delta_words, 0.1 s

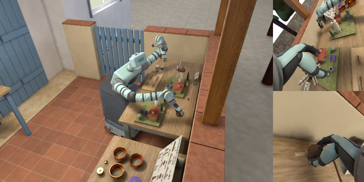R 311 1133 1163, 21 97 15, 58 0 -82, 47, tips 13 10 105, 20 70 105, 5 69 105. L 228 932 1749, 0 100 1, -41 -1 91, 62, tips 12 -2 105, 20 -77 105, 5 -77 106. Base. Camera 1231, -3 60 80, 100 4 0

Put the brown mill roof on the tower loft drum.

R left 6 up 33 away 18 ccw 12 close 15t501521497i499488499m501488498 L right 0 tipaway 0 open 1t500500500i500500500m500500500
